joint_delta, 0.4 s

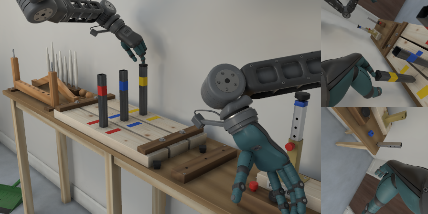R joints 0 44 -121 121 13 -104 154, -235 -246 197, -76 -11 -64, 45 -79 -41, 96, tips 15 -12 123, 21 106 124, 4 106 125, -13 107 122. L joints 30 41 -36 75 95 -74 -125, 549 248 262, 42 -26 -87, 51 86 -1, 19, tips 15 -23 124, 15 -71 125, 6 -44 74, -10 -40 66. Torso joints 611. Base. Camera -816 -216 565, 91 25 -33, 27 -96 1

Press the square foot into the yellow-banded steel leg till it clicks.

R499501499501499500501500t500500500i500500500 L489493497484496510481501t500499500i500501500m500500500r500500500 B500500500
